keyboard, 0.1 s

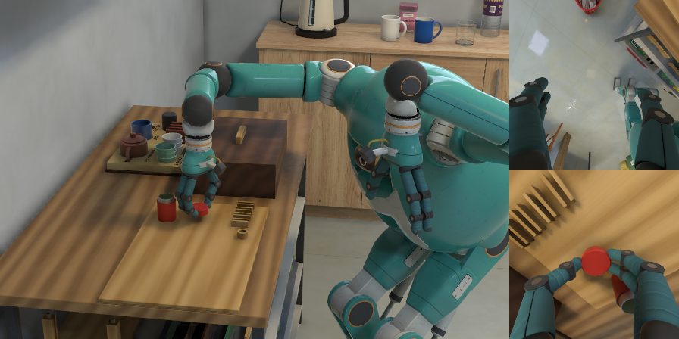R -124 834 1728, -1 100 0, -68 -1 -74, 34, tips 0 -25 145, 12 26 146, -12 26 146. L 252 633 1306, 0 100 0, -46 0 89, 126, tips 0 75 145, 12 -74 147, -12 -74 147. Base. Camera 876, 0 39 92, 100 0 0

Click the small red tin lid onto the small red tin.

R> a4 r16 w1 x15
